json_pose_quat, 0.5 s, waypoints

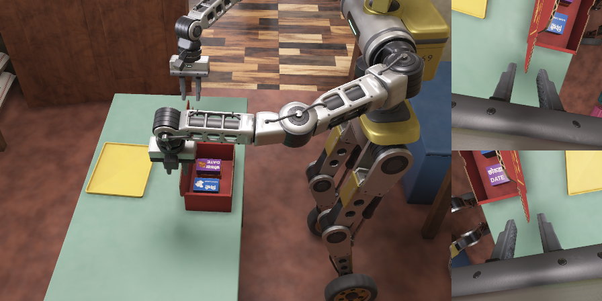R 560 -31 226, 3 23 -97, 99 -15 0, 32. L 605 267 225, -3 -23 -97, -99 15 0, 32. Base. Camera 542 1165 1190, -5 -70 -71, -100 8 -1
{"right": {"position": [0.560, -0.031, 0.226], "rotation": [0.075, -0.753, -0.647, -0.087], "gripper": 0.032}, "left": {"position": [0.605, 0.267, 0.225], "rotation": [0.087, 0.649, -0.752, 0.074], "gripper": 0.032}, "base": [0.000, 0.000, 0.000]}

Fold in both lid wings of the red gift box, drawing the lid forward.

{"right": {"position": [0.560, -0.021, 0.178], "rotation": [0.076, -0.751, -0.651, -0.087]}, "left": {"position": [0.601, 0.256, 0.177]}}
